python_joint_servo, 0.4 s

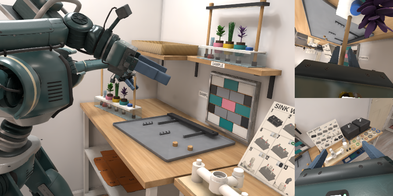R joints 1 112 25 127 -107 49 -123, 480 -304 424, 91 7 -40, 8 -100 0, 110. L joints 114 114 -103 71 127 -80 106, 302 654 190, 68 -40 -62, 50 86 0, 26. Torso joints 356. Base. Camera 495 -921 517, -7 97 -24, 100 9 5
right.servo_j([0.026, 1.953, 0.441, 2.225, -1.867, 0.850, -2.145])
right.gripper.move(0.110)
left.servo_j([1.982, 1.984, -1.790, 1.238, 2.225, -1.398, 1.842])
left.gripper.move(0.026)
torso.move(0.356)
base.move(0.000, 0.000, 0.000)

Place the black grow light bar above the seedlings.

left.servo_j([1.926, 1.963, -1.561, 1.163, 2.151, -1.580, 1.893])
left.gripper.move(0.056)
